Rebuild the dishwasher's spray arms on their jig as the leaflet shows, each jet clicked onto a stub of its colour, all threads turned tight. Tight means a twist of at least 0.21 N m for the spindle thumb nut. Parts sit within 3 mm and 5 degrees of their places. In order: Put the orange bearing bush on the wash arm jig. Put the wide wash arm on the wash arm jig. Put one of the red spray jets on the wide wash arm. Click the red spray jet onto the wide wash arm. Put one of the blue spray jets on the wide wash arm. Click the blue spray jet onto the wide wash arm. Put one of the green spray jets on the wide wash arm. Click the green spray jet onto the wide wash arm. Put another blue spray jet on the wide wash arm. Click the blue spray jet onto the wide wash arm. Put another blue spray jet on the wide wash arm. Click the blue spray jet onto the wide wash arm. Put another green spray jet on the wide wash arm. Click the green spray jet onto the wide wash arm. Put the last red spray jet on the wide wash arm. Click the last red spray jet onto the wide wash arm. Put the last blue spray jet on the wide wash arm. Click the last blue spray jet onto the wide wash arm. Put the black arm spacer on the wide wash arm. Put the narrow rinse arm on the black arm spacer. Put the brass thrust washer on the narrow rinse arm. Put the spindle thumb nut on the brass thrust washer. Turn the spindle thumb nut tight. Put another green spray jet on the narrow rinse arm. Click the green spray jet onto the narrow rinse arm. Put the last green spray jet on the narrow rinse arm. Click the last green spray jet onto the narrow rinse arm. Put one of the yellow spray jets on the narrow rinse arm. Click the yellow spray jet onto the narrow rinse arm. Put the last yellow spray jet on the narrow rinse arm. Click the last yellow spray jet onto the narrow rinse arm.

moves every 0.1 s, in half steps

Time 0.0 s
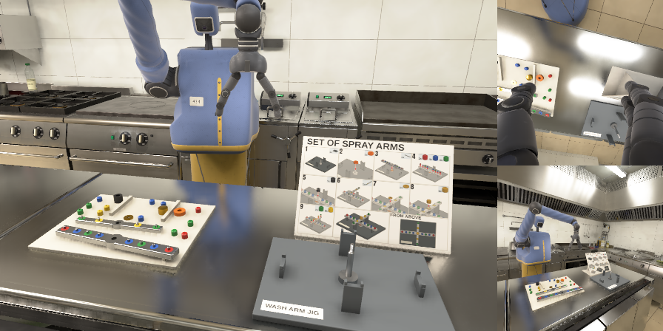C521 R501558522500600500600500495152t500408677i515590678m485590678e402456573

R502498502
R502496502
R502490502e502494498
R502480504e504484496
R502472504e502476496
R502466502e502470496
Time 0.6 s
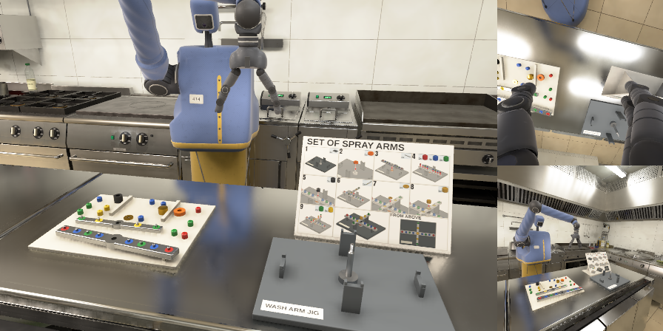C521 R501554522500600500600500495152t500408677i515590678m485590678e402453573

R502458502e504464498
R502448502e504460500
R502448504e504460500
R502452504e504460500
R502456502e504462498
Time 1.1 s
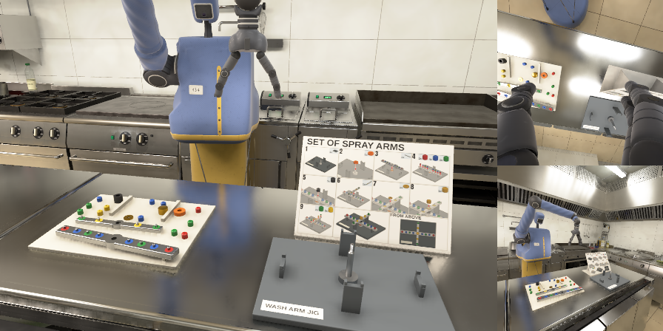C521 R501542522500600500600500495152t500408677i515590678m485590678e402441574

R502458502e504464496
R504460502e504464494
R504456502e504460496
R502452502e504458498
R502456504e502460496
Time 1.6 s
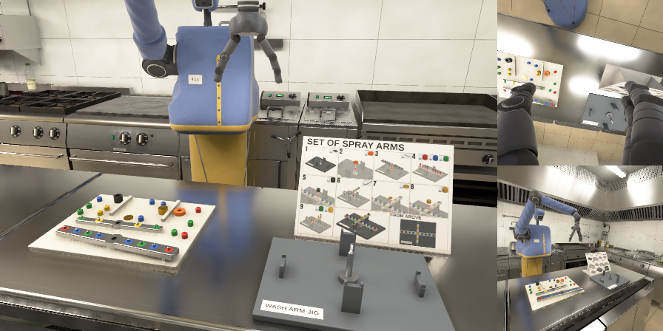C521 R501530521500600500600500495152t500408677i515590678m485590678e402430574

R502456504e502462496
R502458502e504462496
R502456502e504462498
R502456504e504462498
R502458504e504464496
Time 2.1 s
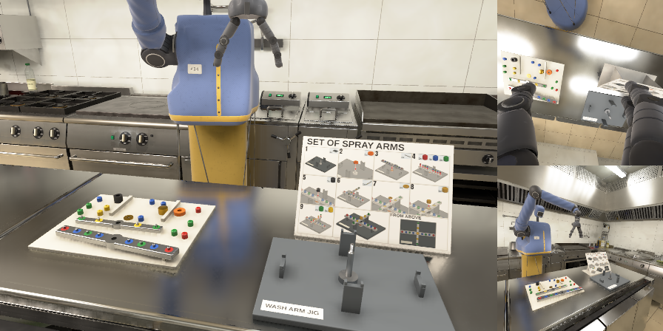C521 R501519521500600500600500495152t500408677i515590678m485590678e402419574

R502460504e504464494
R502458502e504462496
R504456502e504462498
R504458504e504464496
R502458504e504464496
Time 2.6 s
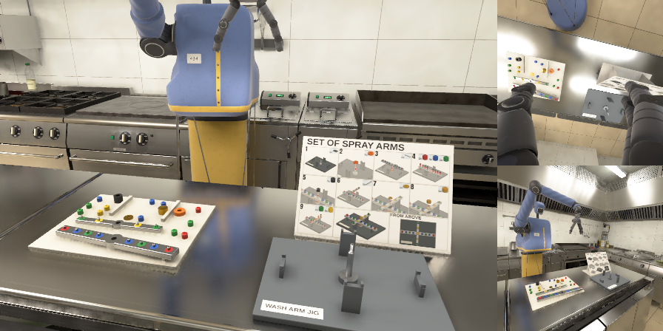C521 R501509521500600500600500495152t500408677i515590678m485590678e402408574

R502458502e504464496
R502458502e504464496
R502458504e504462496
R502456504e504460498
R502456502e504462498
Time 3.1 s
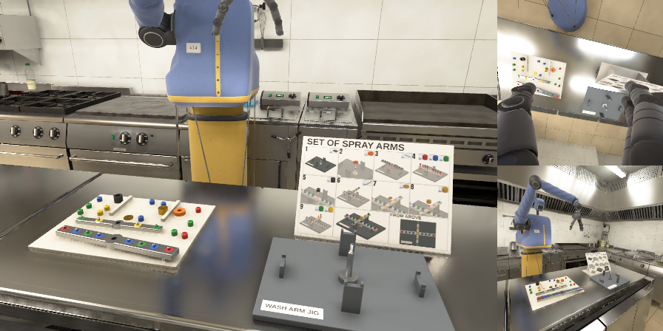C521 R501497521500600500600500495152t500408677i515590678m485590678e402397574

R504458502e504464496
R504460504e504464494
R504464504e502464492
R502472504e502470492
R502480502e502482494
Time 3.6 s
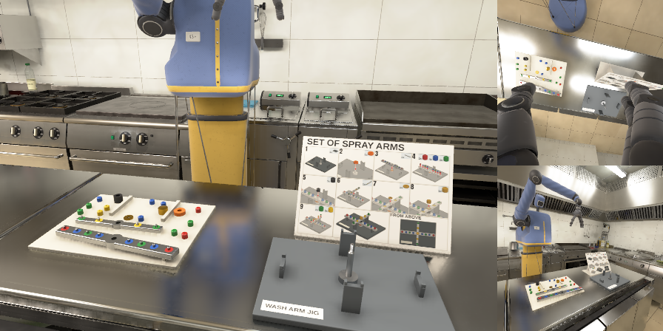C521 R501488521500600500600500495152t500408677i515590678m485590678e402386573

hold
hold
R502496504
B500502500
B502506499
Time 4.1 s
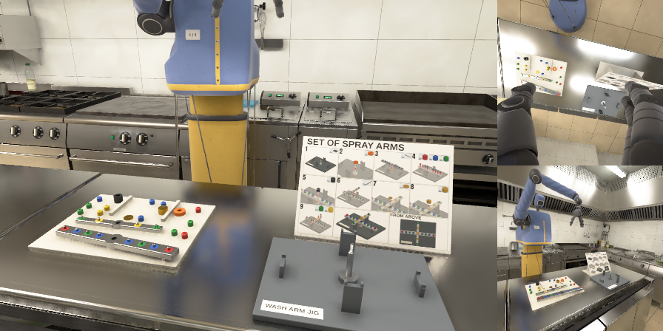C521 R501486521500600500600500495152t500408677i515590678m485590678e402385573

B503512499
B505519498
B506525497
B508531497
B509537496
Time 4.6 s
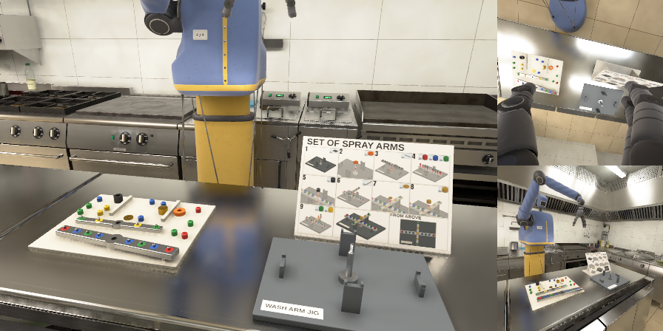C521 R511486518500600500600500494152t500408677i515590678m485590678e413385570

B510543495
B512548495
B513552495
B514556495
B515560494
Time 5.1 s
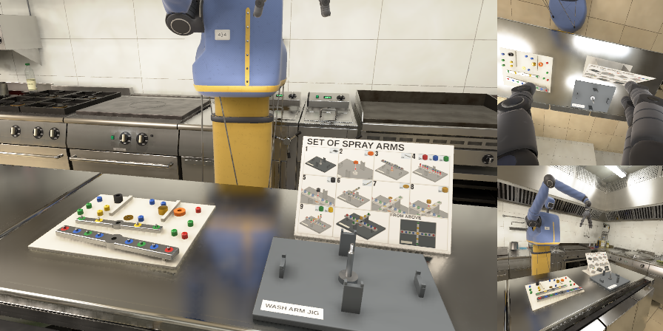C521 R533486509500600500600500493152t500408677i515590678m485590678e436385563

B516563493
B516566493
B517568493
B518569493
B518570493
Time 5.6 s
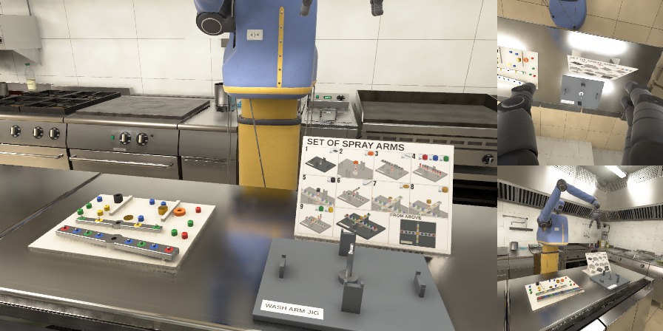C521 R560486498500600500600500490152t500408677i515590678m485590678e467385553

B517571493
B517571493
B518570493
B518569493
B517567493
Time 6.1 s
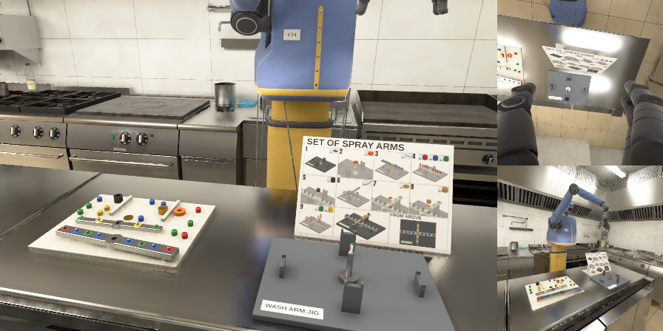C521 R596486482500600500599500487152t500408677i515590678m485590678e501385541

B516564493
B515561494
B514558494
B513553494
B512548495
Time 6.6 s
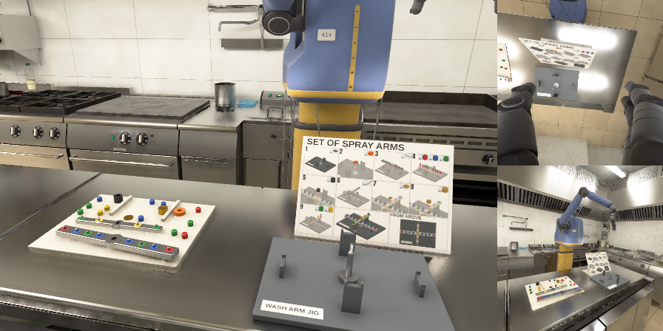C521 R623486469500600500599500485152t500408677i515590678m485590678e529385531

B511544496
B510539496
B508534496
B507528497
B505521498
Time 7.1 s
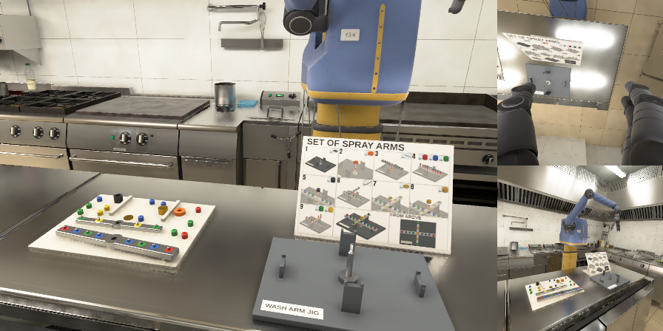C521 R638486461500600500599500484152t500408677i515590678m485590678e547385524

B504515499
B502509499
hold
hold
R481492507t500502500i500498500m500498500
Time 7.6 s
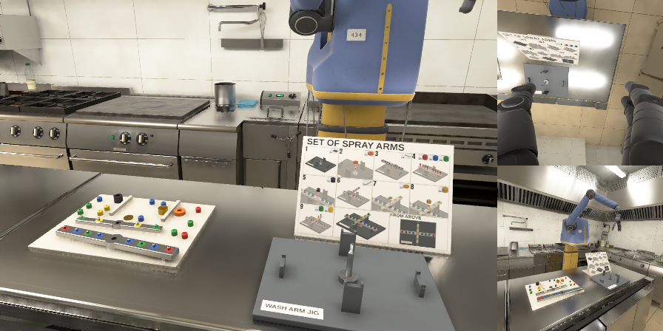C521 R643486459500600500599500483152t500408677i515590678m485590678e550385522

R465492510t500511500i500489500m500489500
R444512514500496500500t500512500i500488500m500488500
R426538519500492500500t500510499i500490499m500490499
R410556522500486500500t500508499i500490499m500490499e413518499
R403564523500482500500t500506500i500489500m500489500e411520503
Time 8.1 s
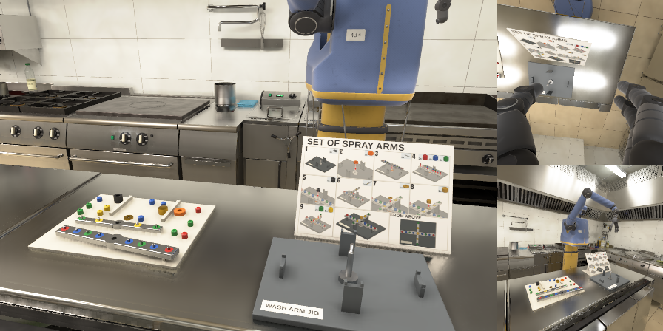C521 R626493462500600500599500489129t500423677i515575678m485575678e533387523

R403568527500480500500t500506500i500488500m500488500e409524504
R403568527500480502500t500507500i500488500m500488500e411528501
R405568525500480502500t500507500i500488500m500488500e416530505
R405570525502480502500t500508500i500488500m500488500e416532509
R405568525502480500500t500508500i500488500m500488500e417534511
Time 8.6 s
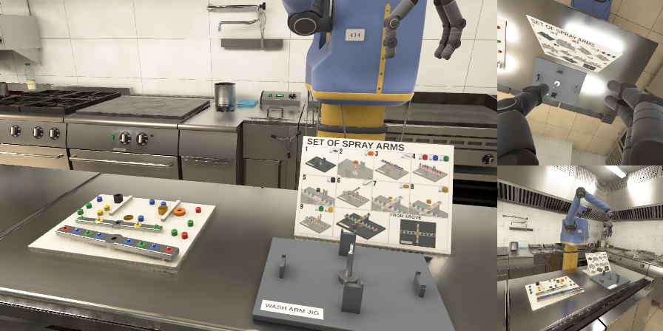C521 R601510468500600500600500506103t500432677i515558678m485558678e509394526

R405566525500482500500t500509500i500488500m500488500e417532515
R403568525500482502500t500509500i500488500m500488500e420534516
R405568525500480502500t500510500i500488500m500488500e422538518
R405568523500480500500t500509500i500488500m500488500e422540520
R405568525500480500500t500511500i500495500m500495500e423540524
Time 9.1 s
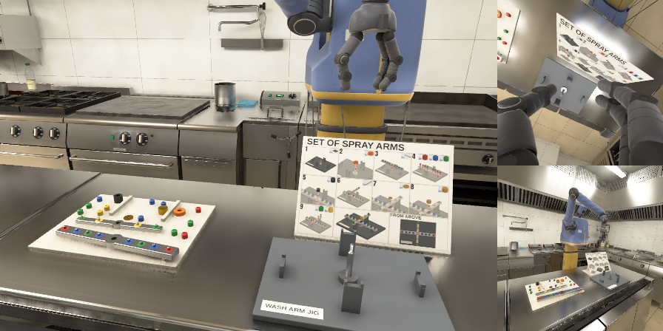C521 R572531474501600500597499526068t500448677i515538678m485538678e487403531

R403568525500480502500t500512500i500495500m500495500e425540525
R403568525498480502500t500512500i500497500m500497500e428544527
R405568525498482502500t500507500i500499500m500499500e428544529
R405568525500482502500t500508498i500492498m500492498e430546531
R403568525500480502500t500503500i500499500m500499500e431548534
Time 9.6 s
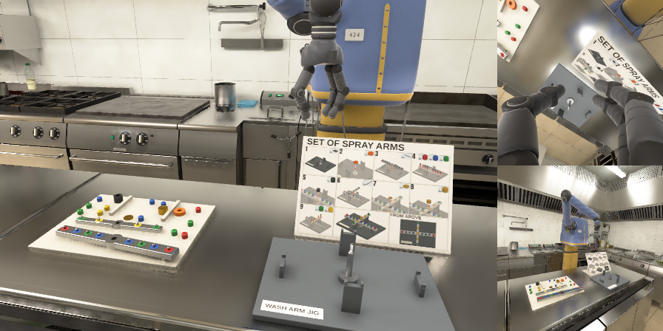C521 R545550480500600500590500543047t500463676i515532678m485532678e467414539

R403568525500480500500t500507499i500495499m500495499e432548538
R405568525500480500500t500515497i500490498m500490498e434550540
R405566525498480502500t500500501i500502501m500502501e438550541
R403566525498480502500e441552543
R403566523500480502500t500493502e441550545
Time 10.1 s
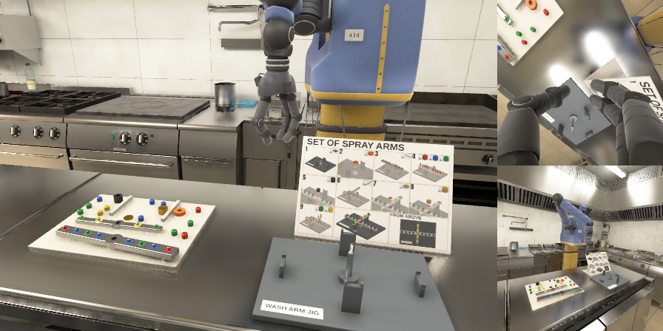C521 R518569486501600500580499560038t500469676i515529678m485529678e450426550

R405568523500482502500e446552542
R405568525498482502500e449550545
R405566525498480500500e452550549
R403566525500480500500e450562551
R407566525498480502500e440588561
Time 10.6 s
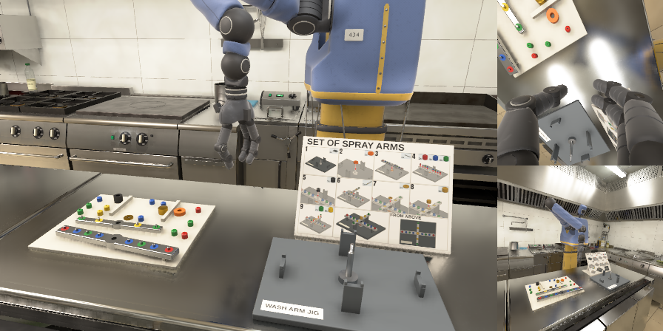C521 R491588492501600501568499573043t500466677i515532678m485532678e436440563

R409566524498480502500e434616573
R409564524498482502500e440622576
R411562524500484500500e458588564
R410562522500482500500e474554549
R408564522498480502500e481540542
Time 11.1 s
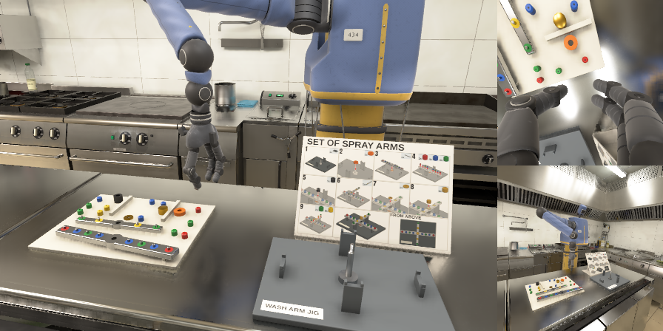C521 R465607498501600501554499584043t500466677i515532678m485532678e423464580

R416562521498484502500e481550542
R428556519498488502500e480566546
R444546516e486566535
R459536511e489550528
R477524506498500500500e496536513
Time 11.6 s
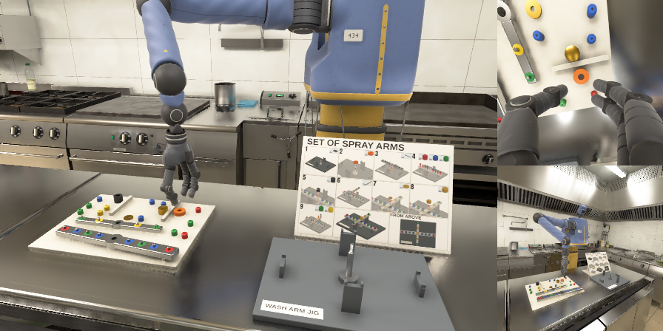C521 R447622502500600500546499589043t500466677i515532678m485532678e419478590

R489518504e497524507
R498510502e499522504
R502500502e500506500
Re500504500
hold
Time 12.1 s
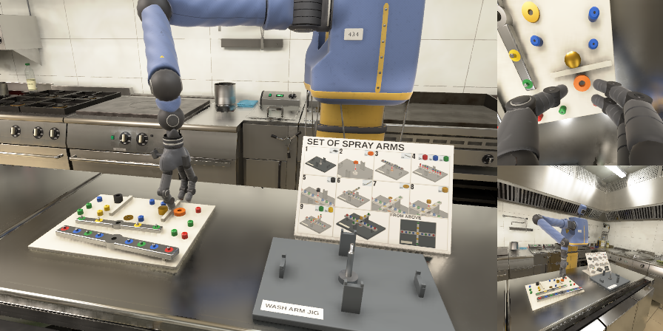C521 R445625502500600500546500589043t500466677i515532678m485532678e419481592

hold
R502496502
hold
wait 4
R505494503
hold
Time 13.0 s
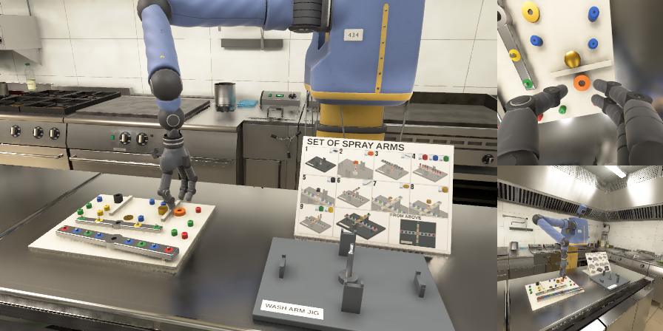C521 R445624502500600500546500589043t500466677i515532678m485532678e419481592

hold
R504496501
hold
hold
R501506504502500500500e499514496
R501518504e501526494
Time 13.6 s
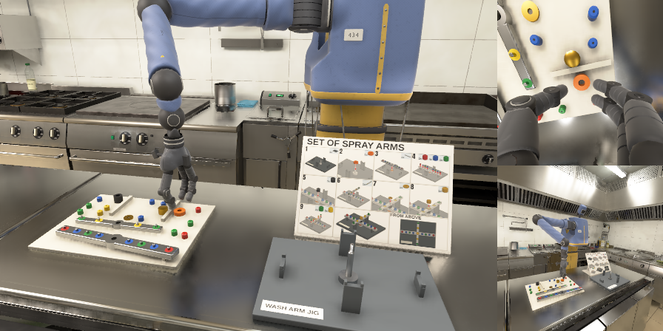C521 R445625503500600500546499589043t500466677i515532678m485532678e419482592

R501530504e503526491
R501534504e503528491
R501528504500498500500e503526491
R503520504e502524498
R502508502500500500500e500518502
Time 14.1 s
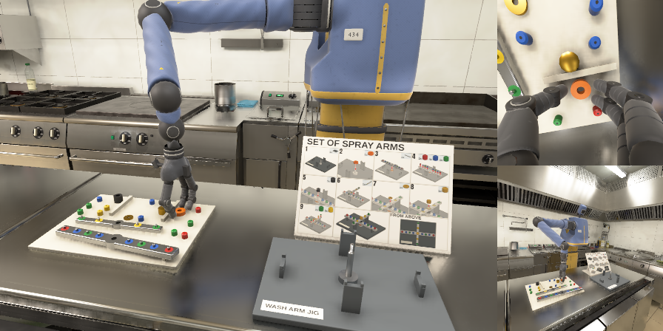C521 R445633503501600501545498589043t500466677i515532678m485532678e419488590

Re500508500
Rt500499500
hold
Rt500502500i500497500m500497500
Rt500504500i500494500m500494500
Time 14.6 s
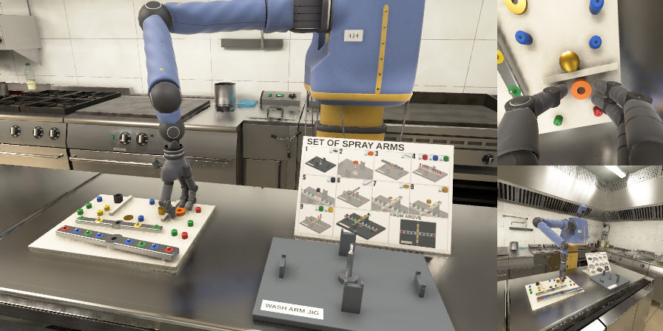C521 R445633503501600501546499589042t500467676i515532678m485532678e419489591

hold
Rt500505500i500494500m500494500
Ri500494500m500494500
Rt500504500i500494500m500494500
Rt500505500i500498500m500494500
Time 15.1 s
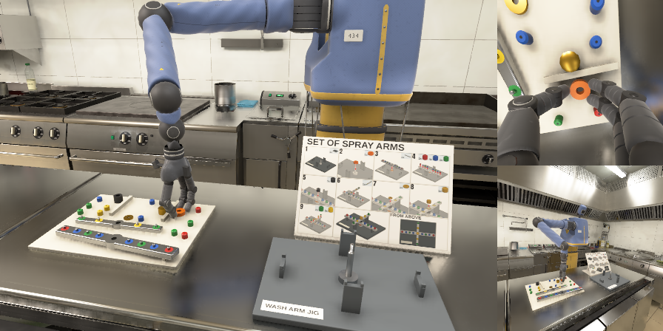C521 R445633503501600501546499589030t500470677i515523679m485522678e419489591

Rt500499500m500494500
Rt500502499i500497499m500498499
Rt500505498i500494498m500497498
Rt500507498i500494498m500497498
hold
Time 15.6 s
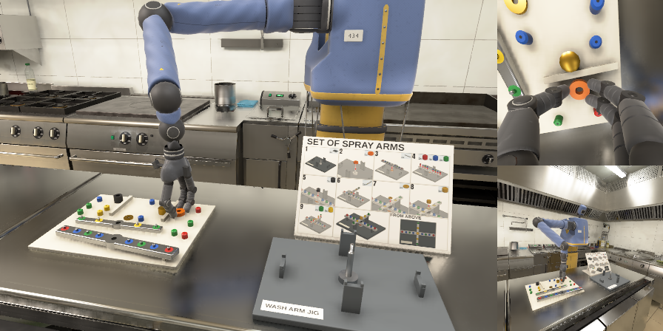C521 R445633503501600501546499589028t500470676i515522678m485520678e419489591

hold
R503490504
R506480501
R517466491i500496499
R531456482t500505499i500497499m500498499
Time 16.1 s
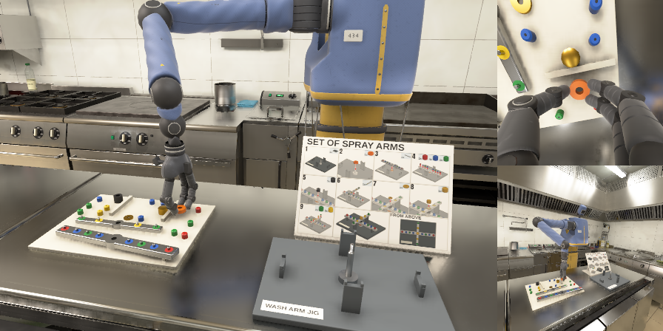C521 R446630502501600501546499589028t500471676i515522678m485520678e419488591

R551452467
R569456453500498500500
R582464445500494500500t500504499i500496499e520486429
R587470442500494500500
R587472440500494500500
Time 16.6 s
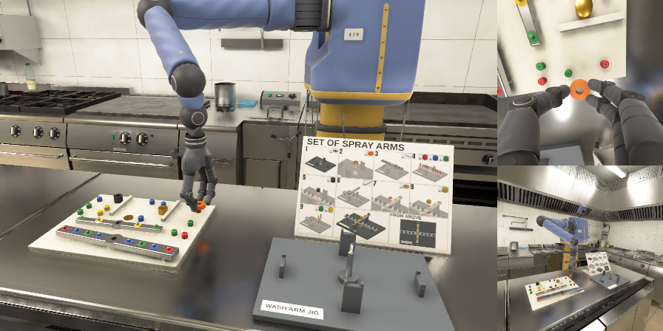C521 R466619488501600501543499590028t500471676i515522678m485521678e423485577

R587474442500494500500
R587472440500494500500
R587474442500492500500e538492418
R589474442500492500500e542492417
R589474440498494500500e543492421
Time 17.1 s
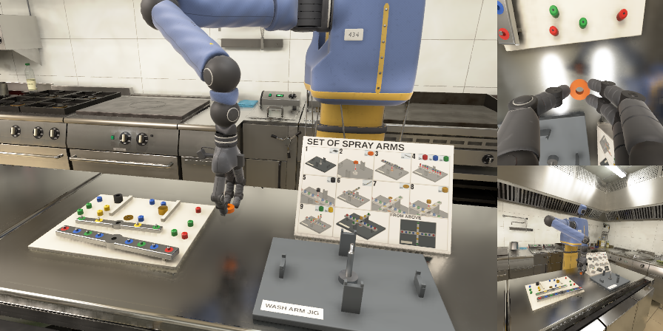C521 R490613472501600501536499593028t500471676i515522678m485521678e433483555

R589474440498494500500e547494423
R589472440500494500500e549496422
R589472440500494500500e557494421
R587474440498494500500e558490425
R587478442498494500500
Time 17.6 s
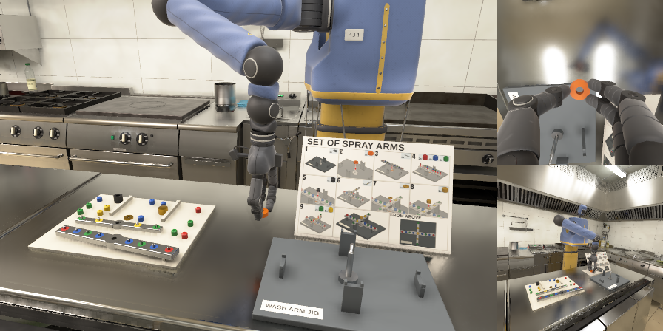C521 R513607455500600501531499595028t500471676i515522678m485521678e447480533

R589474440498494498500
R589476442500492500500
R587472442500492500500
R589472440498494500500e576490434
R589474442498494500500e582470435
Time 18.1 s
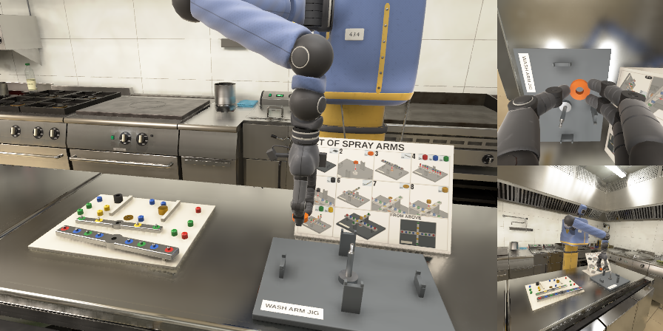C521 R534601440500600501526499597028t500471676i515522678m485521678e466478515

R587474442498494500500e588464436
R585472440498494500500e585470442
R578478448
R567486456498498500500
R551492467
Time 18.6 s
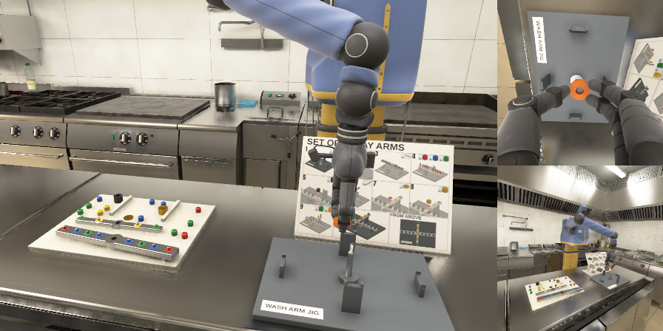C521 R555596425500600500522500598028t500471676i515522678m485521678e487471501

R535498478
R522504488
R515506493
R510504498
hold
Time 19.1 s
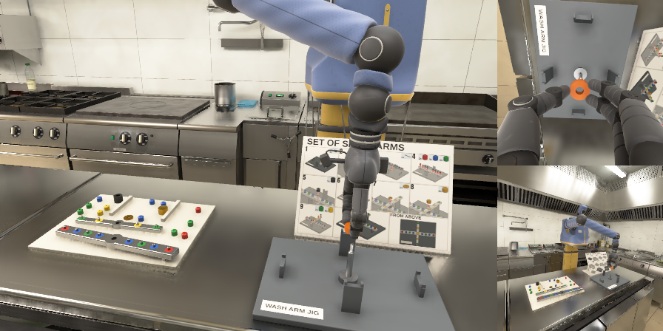C521 R561598421500600500522500598028t500471676i515522678m485521678e493473497

hold
R502496502
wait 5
R503508504
R503518504
R505530505
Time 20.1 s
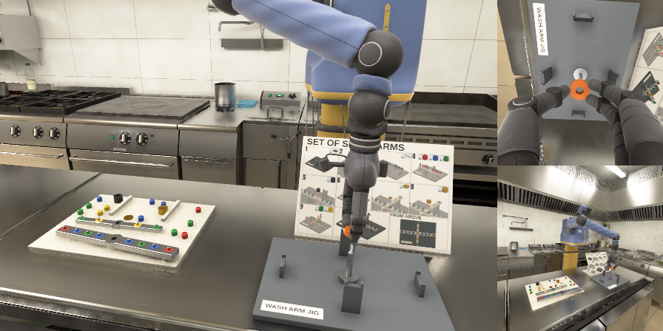C521 R561601421500600499522500598028t500471676i515522678m485521678e493475497

R505538505
R505546503
R502546502
R503548504
R503548504
